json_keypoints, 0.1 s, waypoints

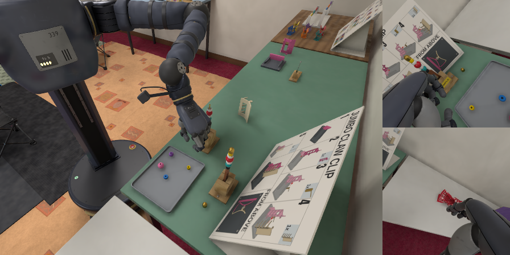R 477 -294 384, 0 0 -100, 100 0 0, 96, tips 15 -12 123, 21 106 124, 4 106 125, -13 107 122, -28 104 102. L 590 198 114, 0 0 -100, -100 5 0, 12, tips 18 -28 107, 18 -66 108, 6 -43 74, -10 -41 65, -22 -39 59. Base. Camera 903 -51 584, -56 44 -70, 63 77 -1
{"right": {"points": [476.9, -293.9, 504.1, 418.8, -293.9, 384.2, 534.8, -294.0, 384.1], "thumb": [15.0, -12.0, 123.1], "index": [21.1, 105.6, 124.2], "middle": [4.0, 106.3, 125.3], "ring": [-12.5, 106.7, 121.6], "little": [-28.1, 104.4, 102.2]}, "left": {"points": [590.6, 197.8, 233.6, 574.2, 198.9, 113.7, 606.0, 197.4, 113.5], "thumb": [17.6, -27.9, 106.8], "index": [17.7, -66.0, 108.0], "middle": [6.2, -43.5, 73.8], "ring": [-9.9, -41.2, 65.0], "little": [-21.7, -39.0, 59.2]}, "base": [0.0, 0.0, 0.000]}

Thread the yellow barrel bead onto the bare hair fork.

{"right": {"points": [477.0, -294.0, 504.3, 418.9, -294.0, 384.4, 534.9, -294.0, 384.3]}, "left": {"points": [593.7, 185.8, 156.4, 578.4, 186.8, 36.3, 610.0, 185.2, 36.5], "thumb": [17.5, -28.1, 106.4], "index": [17.2, -65.6, 108.4], "middle": [6.2, -43.6, 73.8], "ring": [-9.9, -40.2, 65.8], "little": [-21.4, -39.0, 59.3]}, "base": [0.2, 0.0, 0.000]}
